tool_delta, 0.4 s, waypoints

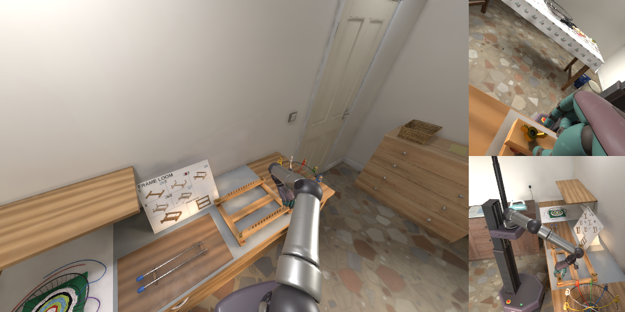R 324 809 578, 9 99 -8, 46 -11 -88, 16, tips 15 27 125, 14 72 125, 6 43 71, -10 41 62, -22 40 56. Base. Camera 889, 0 60 80, 100 0 0

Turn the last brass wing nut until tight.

R503500488505502469498t500500500i500495500m500500502r500501504l501499503 B500501500
